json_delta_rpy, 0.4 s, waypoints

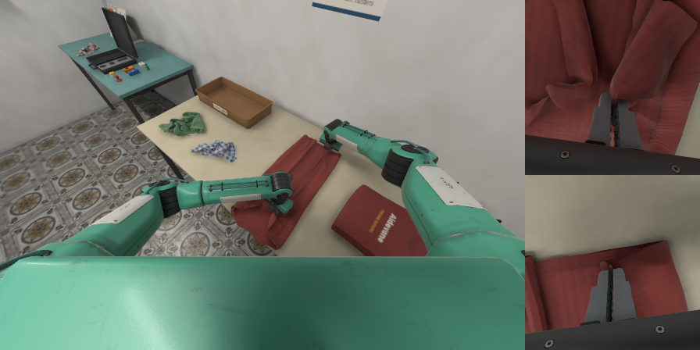R 807 -375 839, 29 -25 -93, -66 -75 0, 3. L 437 -59 848, 0 1 -100, -65 -76 -1, 5. Base. Head 0 55. Camera 129 -1 1560, 57 0 -82, 0 -100 0

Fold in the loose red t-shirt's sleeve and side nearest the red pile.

{"right": {"position": {"x": -2.0, "y": -2.0, "z": -6.0}, "rotation": {"roll": -0.1, "pitch": 0.2, "yaw": 0.3}, "grip": 0.04}, "left": {"position": {"x": 2.0, "y": 6.0, "z": -10.0}, "rotation": {"roll": -0.1, "pitch": 0.1, "yaw": -0.3}, "grip": 0.06}, "base": {"forward": 0.0, "left": -0.2, "turn_left": 0.0}}
